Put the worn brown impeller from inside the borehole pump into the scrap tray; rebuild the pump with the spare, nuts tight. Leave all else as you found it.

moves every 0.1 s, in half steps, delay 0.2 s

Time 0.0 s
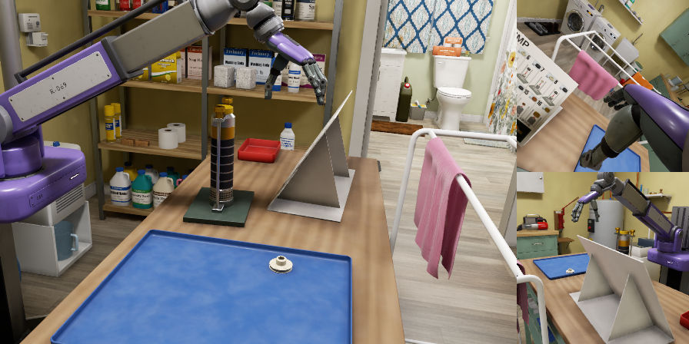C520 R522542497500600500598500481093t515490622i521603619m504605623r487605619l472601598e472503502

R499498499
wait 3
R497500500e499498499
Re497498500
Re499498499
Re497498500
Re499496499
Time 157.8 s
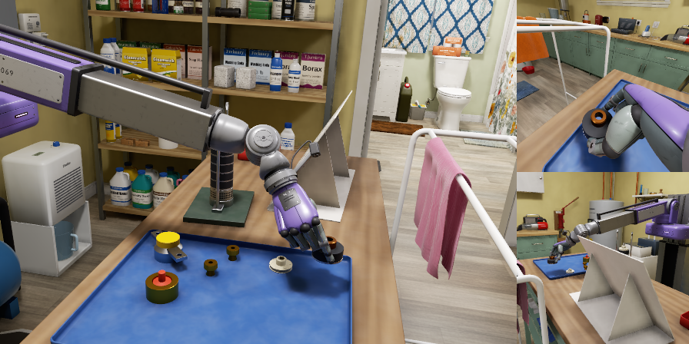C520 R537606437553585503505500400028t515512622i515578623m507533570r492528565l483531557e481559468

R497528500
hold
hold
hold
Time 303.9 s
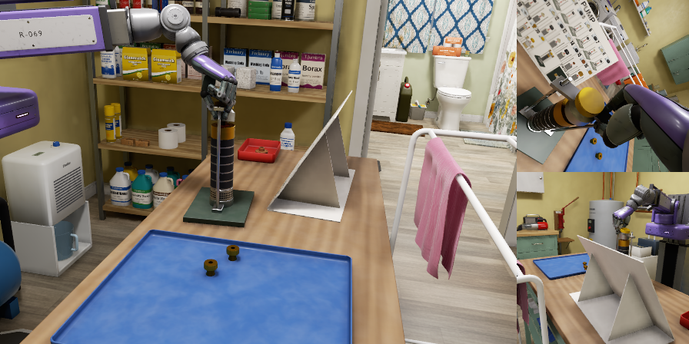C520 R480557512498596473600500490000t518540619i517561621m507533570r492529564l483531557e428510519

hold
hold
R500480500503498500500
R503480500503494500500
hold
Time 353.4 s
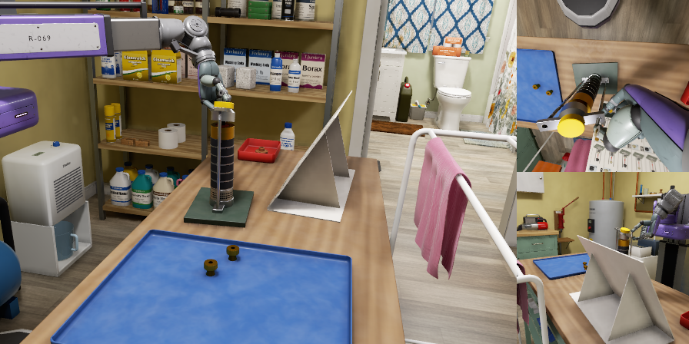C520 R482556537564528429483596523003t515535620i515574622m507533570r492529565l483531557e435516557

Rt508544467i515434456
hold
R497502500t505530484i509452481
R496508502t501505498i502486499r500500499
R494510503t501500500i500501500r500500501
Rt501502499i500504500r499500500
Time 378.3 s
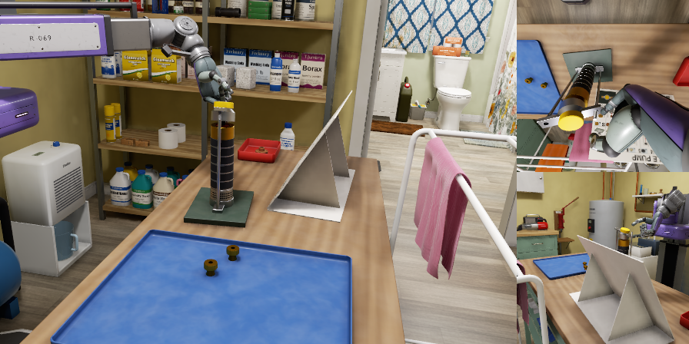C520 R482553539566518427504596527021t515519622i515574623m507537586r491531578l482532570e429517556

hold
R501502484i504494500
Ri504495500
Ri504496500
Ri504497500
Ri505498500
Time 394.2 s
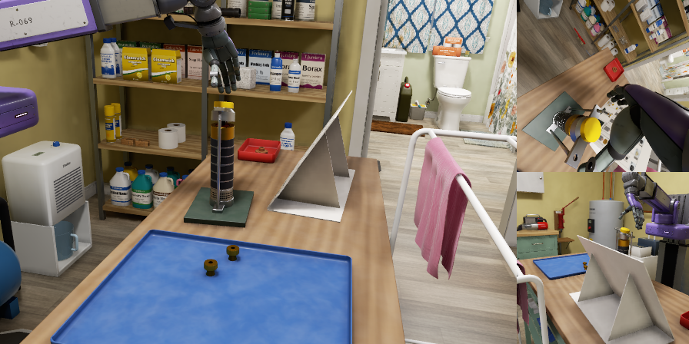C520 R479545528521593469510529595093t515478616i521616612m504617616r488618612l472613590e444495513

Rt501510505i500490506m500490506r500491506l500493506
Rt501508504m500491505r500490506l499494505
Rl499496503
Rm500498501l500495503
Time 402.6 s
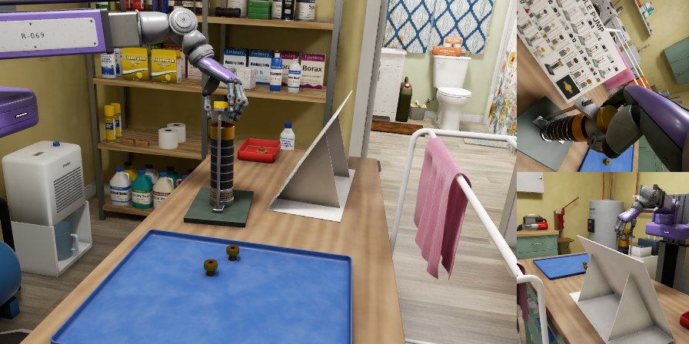C520 R482560523497597474599500490047t517515623i525577623m504579623r487569619l472570608e431512528

hold
hold
Rr502494499
hold
R498496496501502499500
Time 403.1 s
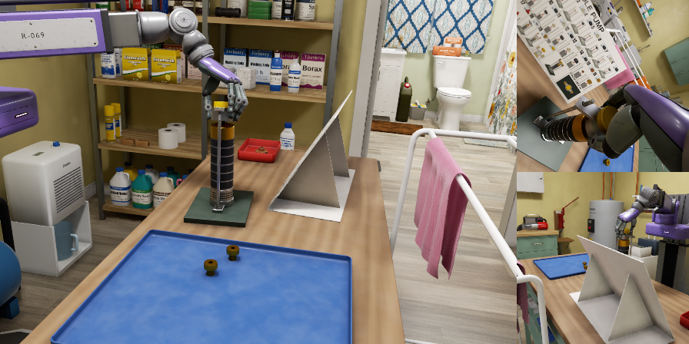C520 R482560523497597475600501491048t515515623i520577623m503579623r486569619l472569608e431512528

R500496494504502498500
R500494494
R498494496504500498500
R498492496504500498500
R498492496504502498500
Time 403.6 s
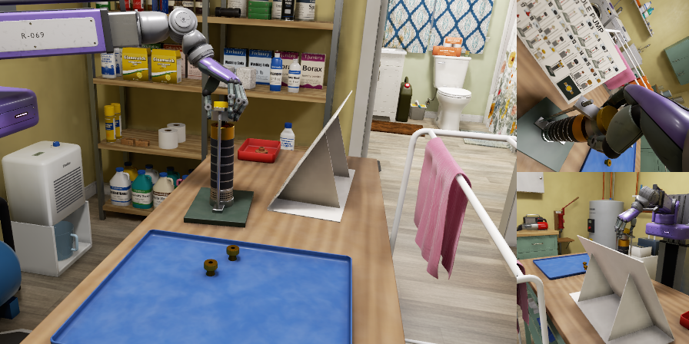C520 R482560523497597477600501490048t515515623i520577623m503578623r487569620l472569608e431512527

R498492496504502498500
hold
hold
hold
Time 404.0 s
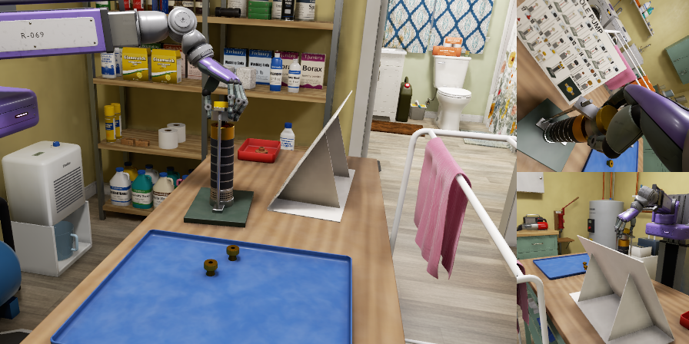C520 R482560523497598479600501490048t515515623i519577623m503578623r487569620l472569608e431512526

R498492496500502503500t505556470i501460488r501493498
R498492496500502506500
R498492496500502508500
R498492496502504510500
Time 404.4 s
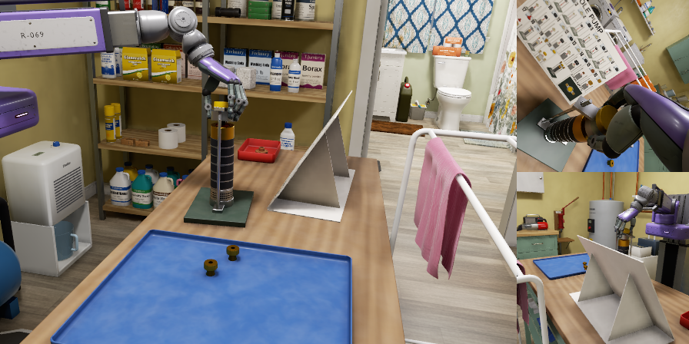C520 R482560523495598480599503490048t515515623i519577623m503578623r487569619l472569608e432511526

R498492496502504510500t504556469r502494499
R498492496500502508500
R498492496500502506500
hold
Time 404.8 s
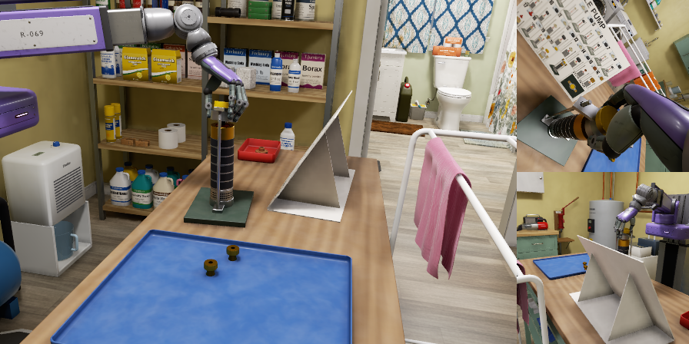C520 R482560523489597480599509489048t515515623i519577623m503578623r487569619l472569608e435510526

hold
R498492496500500497500t504555470
R498492496500498492500
R498492496498498487500
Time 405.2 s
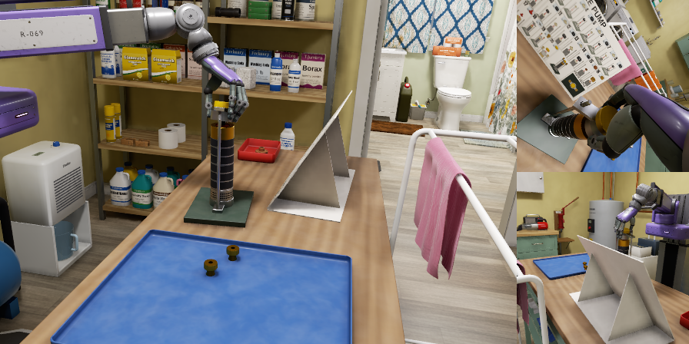C520 R482560523489597480599509489048t515515623i519577623m503578623r487569620l472569608e435510526

R498492496500498486500
R498492496500498486500t503555471i501461488m501478493
R498492496500498486500
R498492496498498484500
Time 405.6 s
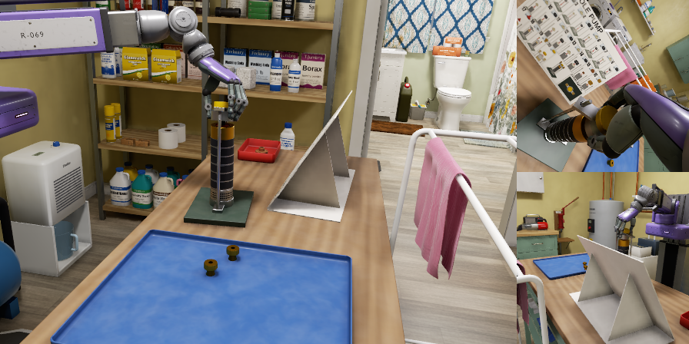C520 R482560523499598480600499491048t515515623i519577623m503578623r487569620l472569608e430512525

R497492494498498484500
Rt504556470i503460488m502478493
R498492496
hold
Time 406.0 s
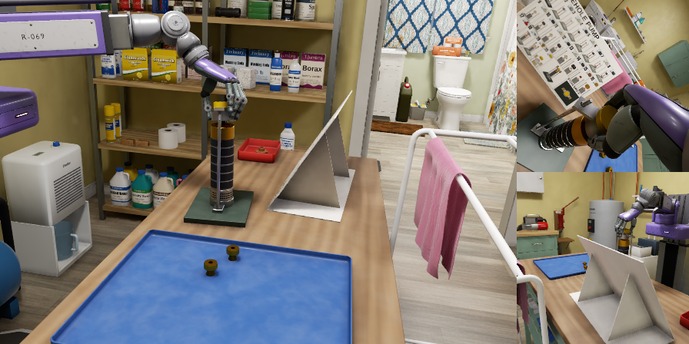C520 R482560523506598479599492492048t515515623i518577623m503578623r487569620l472569608e427514525

R498492496498500496500
Rt503555471i500461488
hold
R500492497499500501500t502554472i499462489m501478493
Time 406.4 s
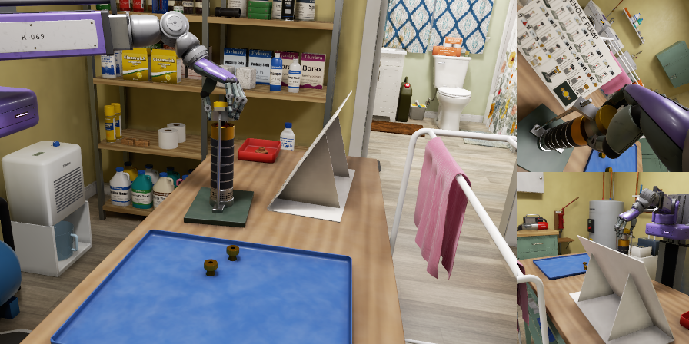C520 R482560523507598479599491492048t515515623i520577623m504578623r488569620l472569608e426514525

R500490497500502508500
R501488499502502516500t502553473i496464489m501479493
R500488497502500521500t501552474i494466490r500494499
R499488499502500521500t501551475i492467491m501480494
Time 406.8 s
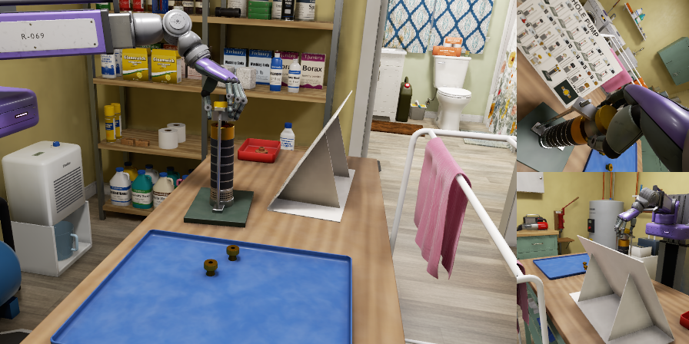C520 R482559523500598480599498489047t515515623i529575623m504578623r488569620l472569608e430512526

R500488497502502524500t502549476i488472492
R500488497502504524500t502549477r502493498
R500488494502502518500t503548478
R498488493502502513500t503547478r502491498
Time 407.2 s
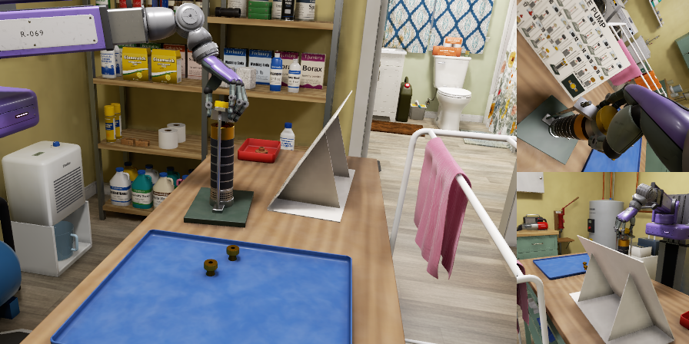C520 R482559524484597481598513488046t514515623i527574623m503579624r486570620l472569608e437509526

Rt503547479r502492498
hold
Rt503547478i494468491
Rt503548477i494467490m502478493r503491498
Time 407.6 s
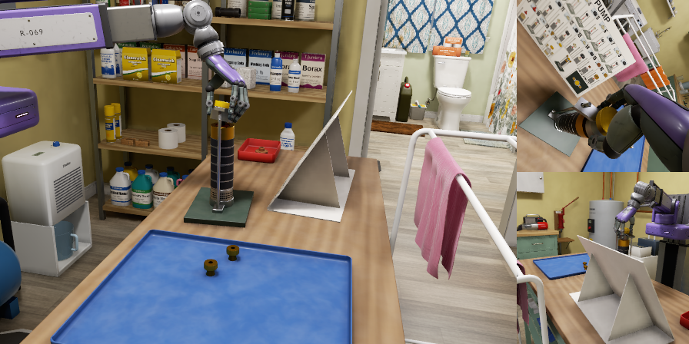C520 R482559524480596482598518488046t515516623i527574623m503580624r487571620l472569608e440508526

hold
R498490493498500493500t504550476i493466489m502477493
R497490494497498483500
R497490494495496476500t504550475i492465489
R497490494495496473500
R497490494497496472500t504551474i490465488
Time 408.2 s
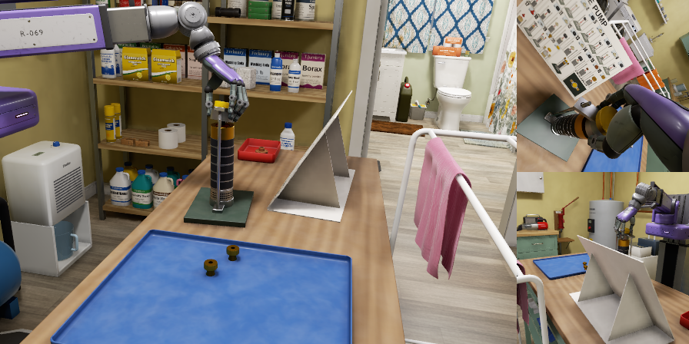C520 R482559524490598481599508489045t515516623i530573623m504579624r487571620l472569608e435510526

R496490496498494470500
R497490494497494469500t504550475
R497490494495496473500t505549476i488469489
R498490493497498483500
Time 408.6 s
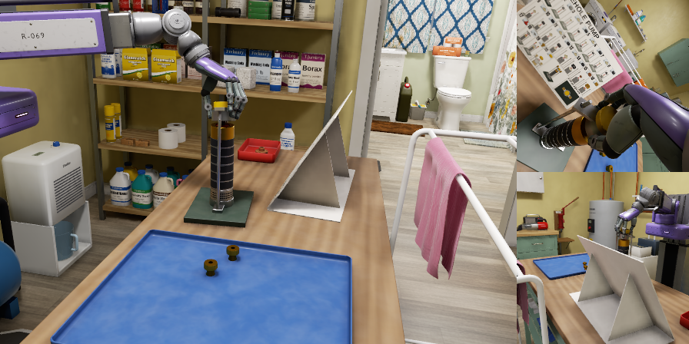C520 R482559524509597479599489492044t515516622i531570623m504579624r488571620l472569608e425514525

Rt506548477i489469489r502490497
hold
hold
R501490493500502506500
R501490493502504516500
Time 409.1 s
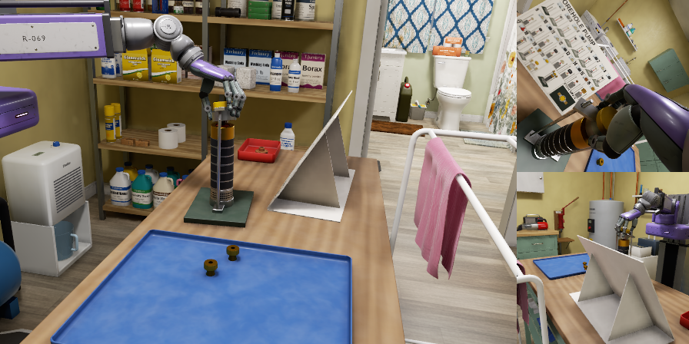C520 R482559524515596478598483494044t514516622i530571623m504579624r487571620l472569608e423516525

R501490493502506521500
R501490493500506523500
R501490493500504517500
Rt506548477i490469489m502478493r503492498
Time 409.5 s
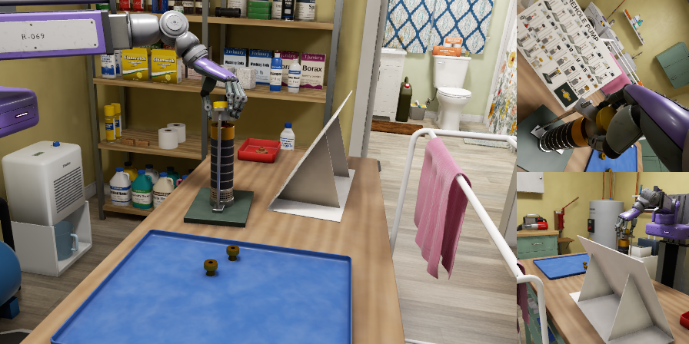C520 R482559524503598480600495492045t515515623i530571623m504579624r487571620l472569608e429512525

hold
hold
Rt505552473r502492498
Rt504556469i503463489r501493499
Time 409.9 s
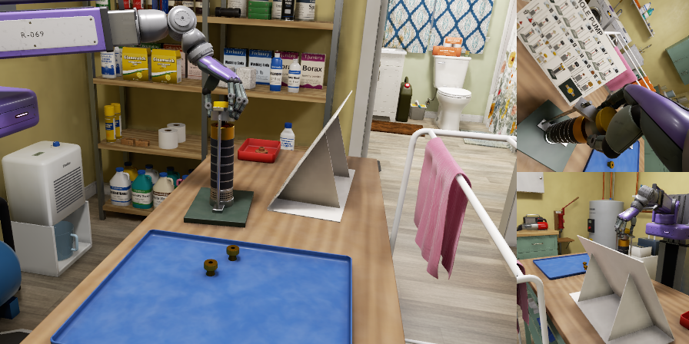C520 R482559524498598480600501491047t518515623i518576623m505578623r489571620l472569608e431511525

R498494496501504499500m500478493
R498494496504504498500i503462489
R498494496507502498500t503556469r501492498
R498494496510502498500
R497494494510502498500
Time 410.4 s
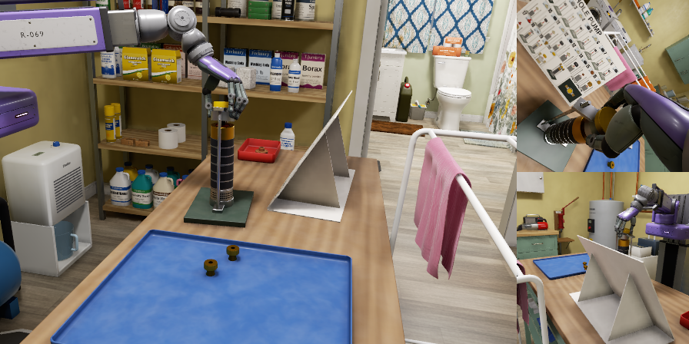C520 R482559524498598482600500491048t518515623i515577623m505578623r489571620l472569608e431511524

R498494496510502498500
R498494496507504498500
R497494497506504500500t503556469
R497494497503502500500
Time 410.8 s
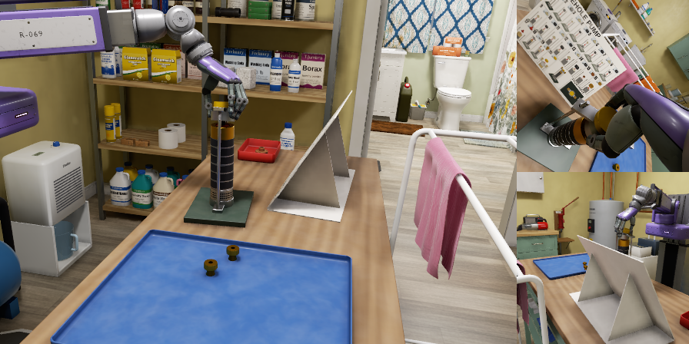C520 R482559524499599488600500491048t518515623i515577623m505578623r489571620l472569608e430511522

hold
hold
R499494499503502506500t502556469r501493499
R499492499506502511500
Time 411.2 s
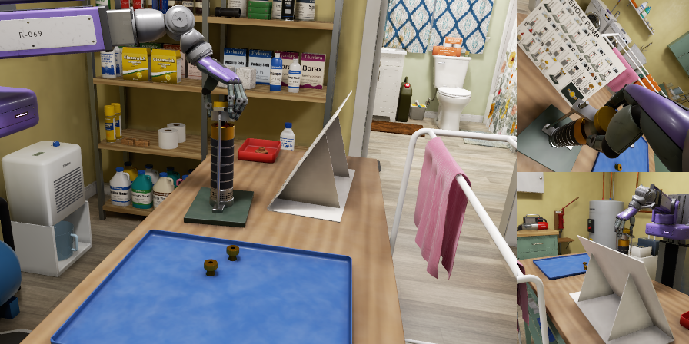C520 R482559524499599489600500490048t517515623i516577623m505578623r489571620l472569608e430511522

R499492499506502517500
R499492499505502518500
R499492499503500514500
R499492499503500511500
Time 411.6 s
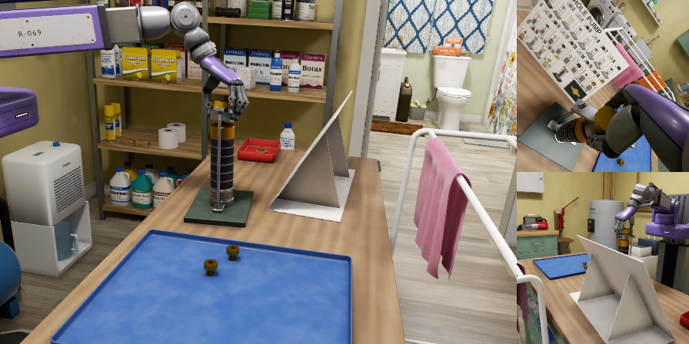C520 R482559524488599492599511489048t517515623i516577623m505578623r489571620l472569608e435509521

hold
Rt501556469i504461488r500492498
hold
hold
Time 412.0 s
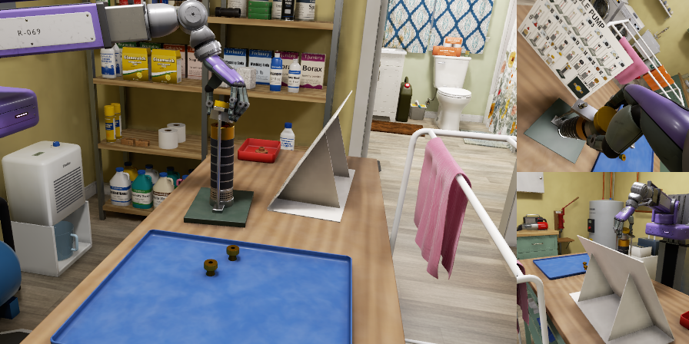C520 R482559524484598493598515489048t517515623i517577623m505578623r488571620l472569608e438508521

R497492500500498494500t500555469
R497492500500498486500t500554471i503462489m500478493r501493499
R496492499500498480500
R496492499500498477500t500553472
R496492499498498476500t501554470r501491498
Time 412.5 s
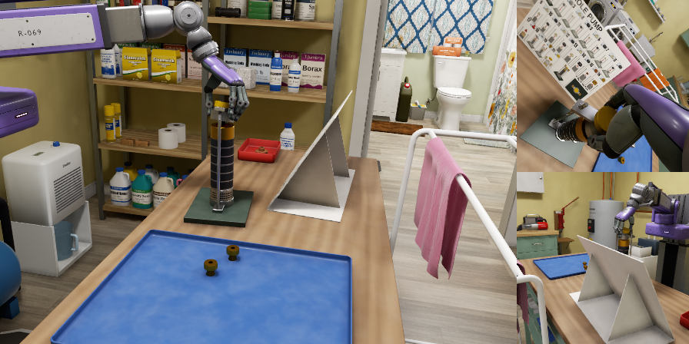C520 R482559524490599492599509489048t515515623i516577623m504578623r488572620l472569608e435509521

R496492499498498476500t502555469i504461488
R496492496500498480500
R497492497501498484500
Rt502553472i500464490
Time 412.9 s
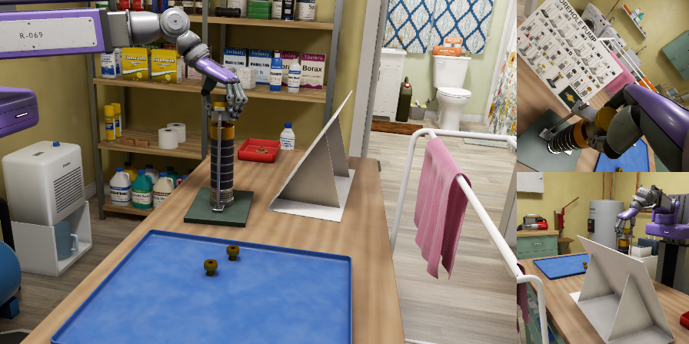C520 R482559524508599490599491490047t514515623i520576623m504579624r488572620l472569608e426513522

R499492499498498496500
Rt502552474i496468491m501478493
R498492496t503549476i489481494
Rt502546479i488483495m501478493r502490498
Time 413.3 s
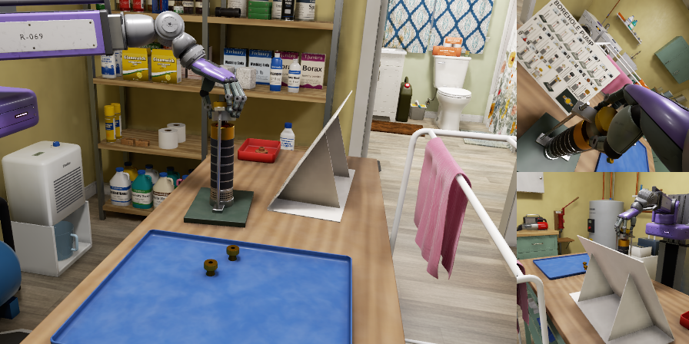C520 R482559524511599490599488490042t513515623i533566622m504579624r487573620l472569608e424514522

R500492492501498501500t502543482i491482495m501479494
R500492492502500507500t503543482i493479494
R500492492500500517500t503544481i494477494
R501492493502502524500t504544481m502479494
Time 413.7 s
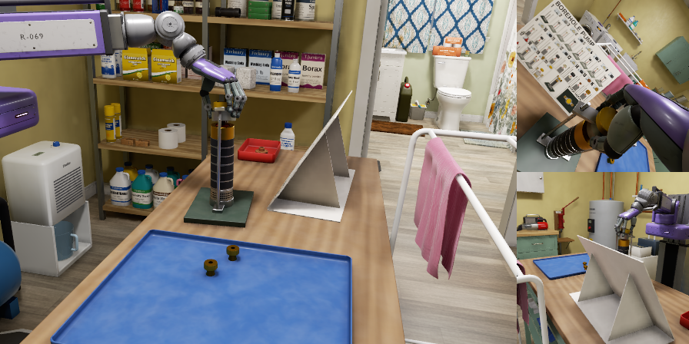C520 R482559525509599491599490491045t511515622i526572623m503580624r486573620l472569608e425513521

R501492493503502528500t505546479i494474493m502478494
R500492492502502527500t505548477i494473492m502477493r503489497
R500492492502500521500t505549476i495471491
R498492493502502516500
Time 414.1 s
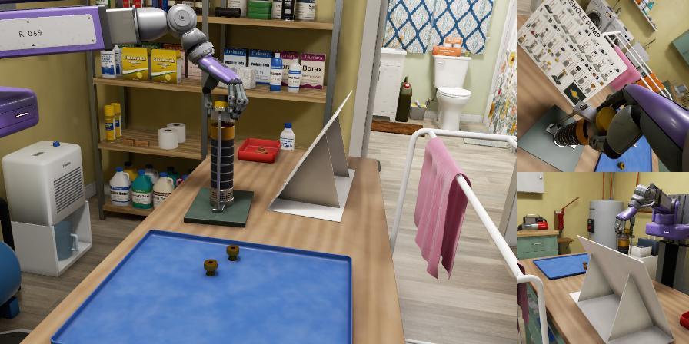C520 R482559525491599492599508490045t513516622i525573623m503580624r486573620l472569608e434509521

R498492493502502510500t505550475i495470491
R498492493500500506500
hold
hold
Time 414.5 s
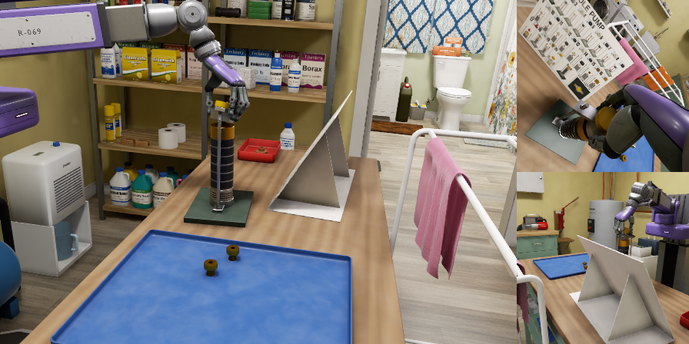C520 R482559524484598493598515489045t514516622i526572623m503580624r487573620l472569608e437508521

R497492494500500494500
R497492494500500486500t505550474i494469490r503490498
R496492493498500482500
R496492493498500482500
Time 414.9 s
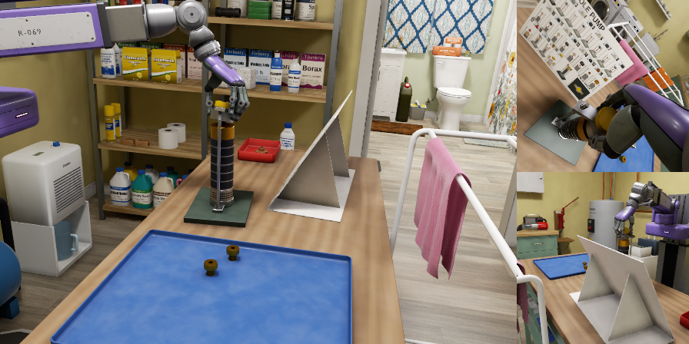C520 R482559525488599493599511490045t514516622i525572623m503580624r487573620l472569608e435508521

R497492492498500487500
Rt506551473
hold
hold
